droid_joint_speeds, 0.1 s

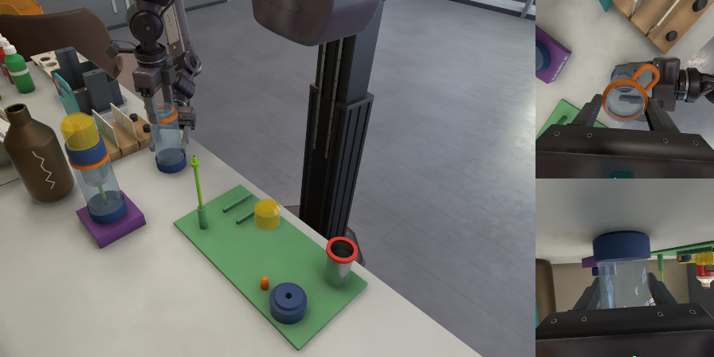R joints 48 59 -119 105 35 5 52, 407 -97 866, 58 74 -34, -79 61 0, 70. L joints 110 -11 -121 89 -55 20 -37, 404 -100 973, 0 0 -100, -74 -67 0, 73. Torso joints 811. Base. Camera 668 718 1454, -44 -62 -65, -82 58 1

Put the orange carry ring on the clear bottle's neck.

[0.00, 0.00, 0.00, 0.00, 0.00, 0.00, 0.00, 0.45, 0.00, 0.00, 0.00, 0.00, 0.00, 0.00, 0.00, 0.39, 0.000, 0.000, 0.000, 0.00]
